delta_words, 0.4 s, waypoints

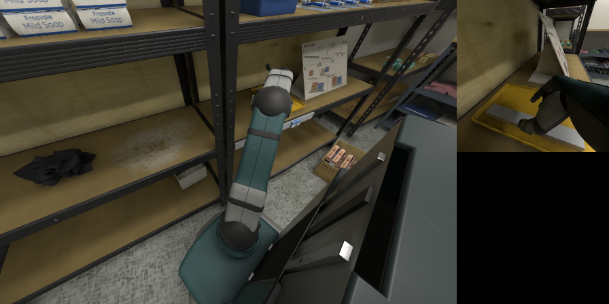R 257 426 862, -32 76 57, 87 0 49, 28, tips 15 17 124, 15 76 125, 6 43 74. Base. Head -46 49. Camera 1129, 0 75 66, 100 0 0

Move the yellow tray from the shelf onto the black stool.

R left 1 down 51 away 3 tipaway 0 close 1t500500500i501500500m499500500 B500500500 E501500
